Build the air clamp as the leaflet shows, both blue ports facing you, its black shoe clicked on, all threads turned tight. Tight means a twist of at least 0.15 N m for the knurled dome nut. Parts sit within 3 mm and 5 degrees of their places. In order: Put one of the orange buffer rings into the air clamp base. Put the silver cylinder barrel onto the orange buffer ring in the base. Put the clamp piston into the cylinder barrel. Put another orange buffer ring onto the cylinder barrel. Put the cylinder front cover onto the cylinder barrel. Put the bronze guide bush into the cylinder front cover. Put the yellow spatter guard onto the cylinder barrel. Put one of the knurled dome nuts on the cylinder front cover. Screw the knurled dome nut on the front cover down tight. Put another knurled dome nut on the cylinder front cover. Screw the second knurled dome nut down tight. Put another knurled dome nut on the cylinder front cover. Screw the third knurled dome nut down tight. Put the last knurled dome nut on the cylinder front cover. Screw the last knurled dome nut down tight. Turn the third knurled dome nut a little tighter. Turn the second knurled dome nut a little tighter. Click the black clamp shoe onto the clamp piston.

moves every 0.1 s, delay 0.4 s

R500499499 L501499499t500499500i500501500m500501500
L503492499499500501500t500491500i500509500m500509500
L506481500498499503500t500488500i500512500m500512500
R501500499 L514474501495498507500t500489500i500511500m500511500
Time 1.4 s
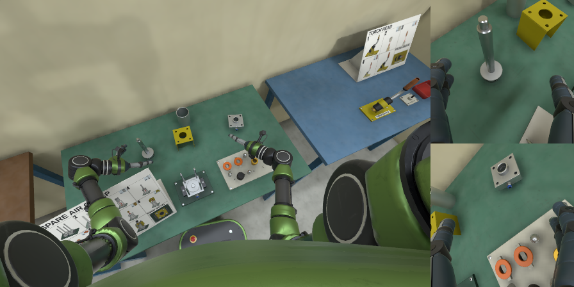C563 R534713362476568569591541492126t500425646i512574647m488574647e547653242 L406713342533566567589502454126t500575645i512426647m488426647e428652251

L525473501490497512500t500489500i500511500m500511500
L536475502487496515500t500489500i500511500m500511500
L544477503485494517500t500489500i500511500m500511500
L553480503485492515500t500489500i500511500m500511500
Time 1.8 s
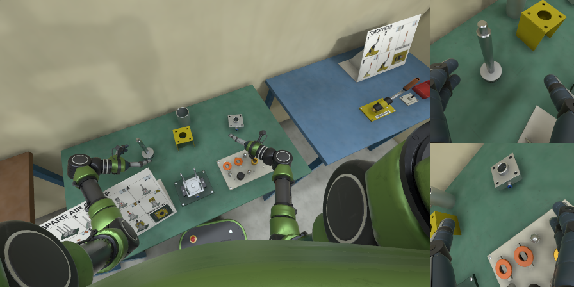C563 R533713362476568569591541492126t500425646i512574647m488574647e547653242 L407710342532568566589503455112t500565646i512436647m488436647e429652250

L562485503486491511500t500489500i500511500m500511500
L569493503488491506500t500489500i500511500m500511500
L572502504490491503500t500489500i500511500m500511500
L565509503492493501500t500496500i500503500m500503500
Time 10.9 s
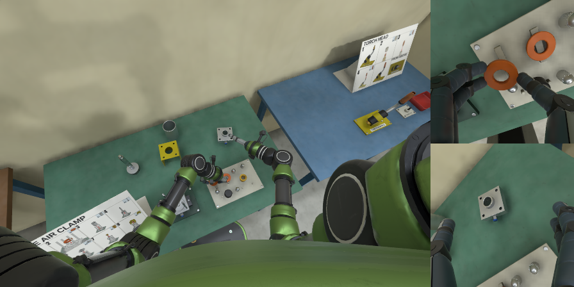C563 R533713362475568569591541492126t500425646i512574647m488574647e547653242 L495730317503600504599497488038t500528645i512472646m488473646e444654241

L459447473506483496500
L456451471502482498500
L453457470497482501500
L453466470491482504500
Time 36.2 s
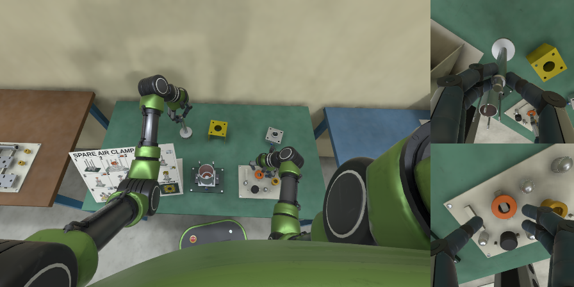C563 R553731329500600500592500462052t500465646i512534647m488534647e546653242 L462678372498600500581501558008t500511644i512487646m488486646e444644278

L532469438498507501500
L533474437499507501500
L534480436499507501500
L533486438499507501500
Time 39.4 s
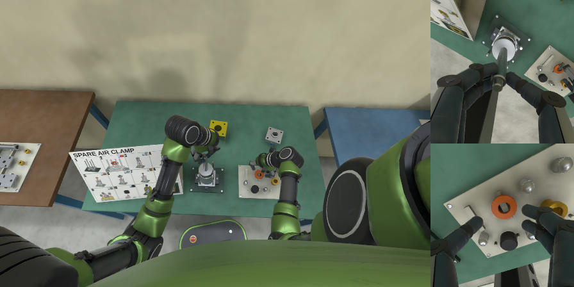C563 R553731329500600500592500462052t500465646i512534647m488534647e546653243 L489673324494600496590507542008t500511644i512487646m488486646e446653246

L500504499
Lt500475487
hold
hold
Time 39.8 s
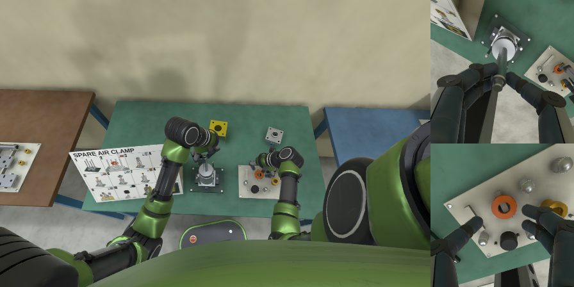C563 R553731329500600500592500462052t500465646i512534647m488534647e546653243 L488675324495600496590506542008t500511644i512487646m488486646e446653245

hold
L499506498
L499515498
L499524498
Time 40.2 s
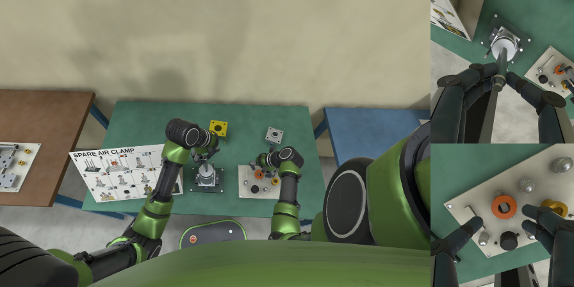C563 R553731329500600500592500462052t500465646i512534647m488534647e546653243 L489677324495600496590506542008t500511644i512487646m488486646e445653245

L500529499
L500531499
L500531499
L500528498
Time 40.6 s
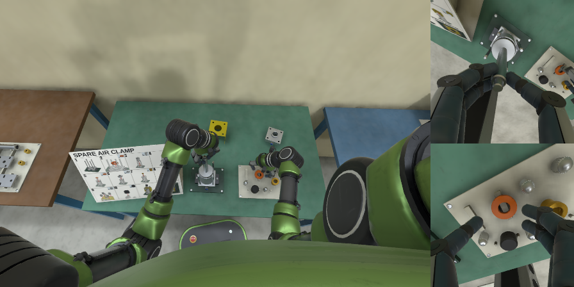C563 R553731329500600500592500462052t500465646i512534647m488534647e546653243 L488678324495600496590506542008t500511644i512487646m488486646e445654244

L500524498
L500519498
L500514499
L500508499
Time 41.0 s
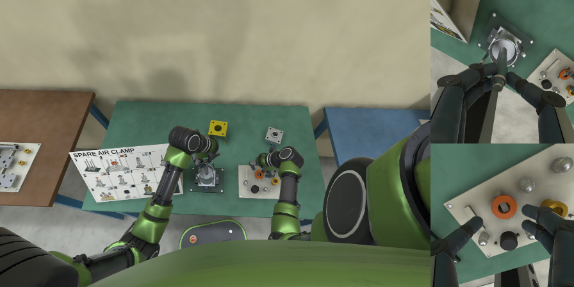C563 R553731329500600500592500462052t500465646i512534647m488534647e546653243 L489688324495600496590506542008t500511644i512487646m488486646e444654241

hold
hold
hold
R501507499 L499502499t500481491i500518492m500519491
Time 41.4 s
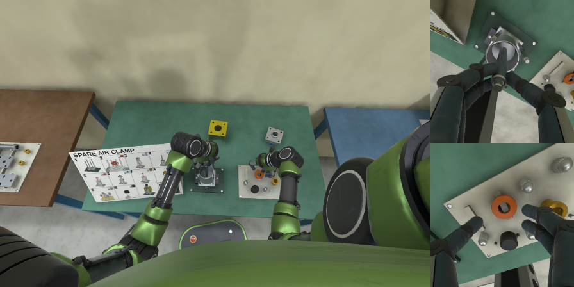C563 R553731329500600500592500462052t500465646i512534647m488534647e546653243 L489696324495600496590506542008t500511644i512487646m488486646e443654240

R501515498500501500500 L499501499500501500500t500493498i500506498m500507498
R501522498 Lt500501500i500499500m500499500
R501526497 L499499499500500500500t500502500i500498500m500498500
R501524499 L498489499501499500500t500503500i500497500m500497500
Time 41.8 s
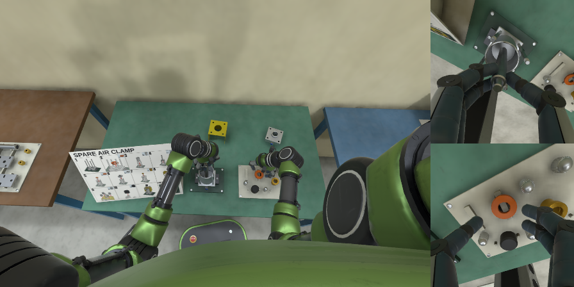C563 R553731330500600500592500462052t500465646i512534647m488534647e546653243 L489696324495600496590506542008t500511644i512487646m488486646e443654240

R500520499 L495477499503499499500t500504500i500497500m500497500
R500513499 L486468498509500497500t500514500i500488500m500488500
L475466497515500494500i500490500m500487499
L465471496519499492500t500510501m500492500
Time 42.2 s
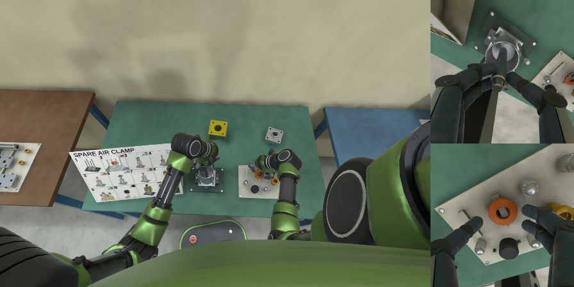C563 R553738329500600500592500461052t500465646i512534647m488534647e546653244 L488696324495600496591506542013t500514645i512484646m488484647e443654240

L459476497522498491500i500497500m500498500
L452478497523497492500
L445478498523496494500
L439475499519496497500
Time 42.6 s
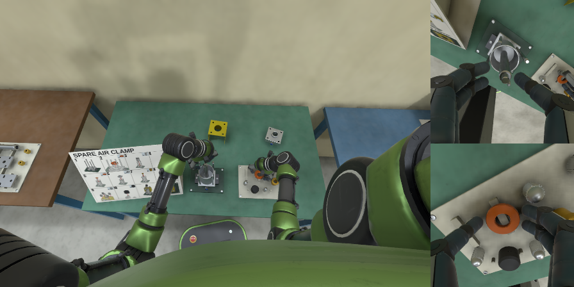C563 R553742329500600500592500461052t500465646i512534647m488534647e546653246 L484688324499600506590499543036t500526645i512474646m488472646e441654236

L435473500514496501500
L433472501509496504500
L432472501505497507500
L431473501502497508500
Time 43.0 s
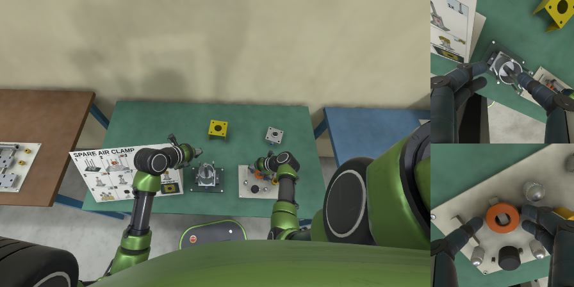C563 R554742329500600500592500461052t500465646i512534647m488534647e547653246 L470681324507595529588481543039t500529646i512473646m488472646e439653220

L433473501501497508500
L441476501501498507500
L454481500500498506500
L470488499
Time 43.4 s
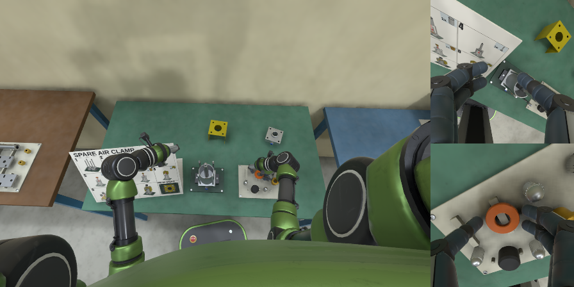C563 R554742329500600500592500461052t500465646i512534647m488534647e547653246 L449672325503592539587479544039t500529646i512473646m488472646e444651214

hold
hold
hold
hold
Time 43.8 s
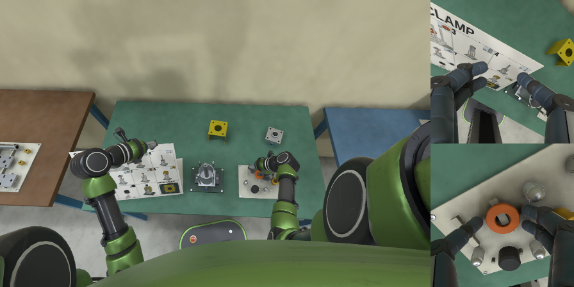C563 R554742329500600500592500461052t500465646i512534647m488534647e547653246 L432665325496591540588484545039t500529646i512473646m488472646e447653221

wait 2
Rt500504500i500495500m500495500
Rt500505500
Rt500505500i500495500m500495500
Rt500505500i500494500m500494500
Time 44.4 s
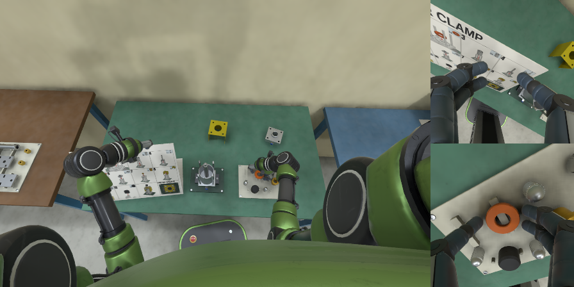C563 R554742329500600500592500461052t500465646i512534647m488534647e547653246 L429664325494592540588486546039t500529646i512473646m488472646e447653223

Rt500505500i500494500m500494500
Rt500501500i500499500m500494500
Rt500503499i500497499m500498499
R500498499t500507498i500495498m500496498
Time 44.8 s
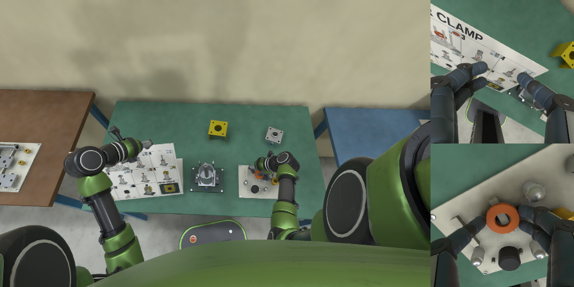C563 R554742329500600500592500461042t500470646i512529647m488529647e547653246 L429664325494592540588486546039t500529646i512473646m488472646e447653223

R499487499t500511497i500493498m500494498
R497473499500499500500i500493498
R490455499501498500500
R482443498501497500500t500509498i500492498 L500499499
R470438496502495500500
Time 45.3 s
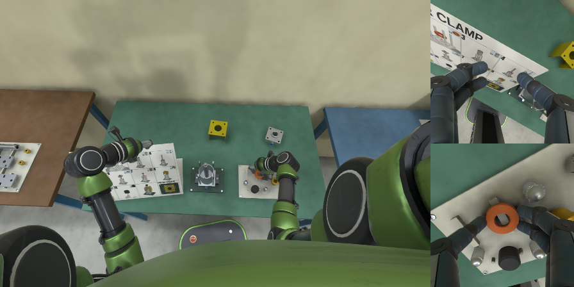C563 R554742329500600500592500461038t500471646i512528647m488526647e547653246 L429664325494592540588486546039t500529646i512473646m488472646e447653223

R460439495503494500500
R452442494505492501500
R448445493507492503500
R445448492510491505500
